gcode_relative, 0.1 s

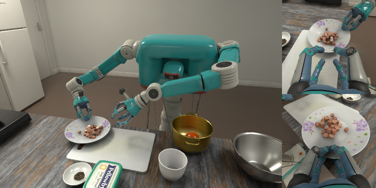R 390 -418 36, 56 55 -62, 16 -80 -57, 3, tips 0 -5 122, 6 0 122, 0 11 122, -10 0 122. L 441 -233 102, 14 -78 -62, -60 -56 57, 36, tips 0 25 123, 25 0 123, 0 -24 123, -25 0 123. Camera 1101 29 551, -88 -20 -43, -22 98 0

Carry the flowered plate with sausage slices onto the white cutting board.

T1 G91 G1 X1.5 Y-0.8 Z0.5 A0.1 B-0.1 C2.3 S0.0
T1 M100 (index) -0.1 0.0 -1.0
T2 G91 G1 X0.2 Y-0.9 Z-1.4 A0.0 B0.0 C0.0 S36.0
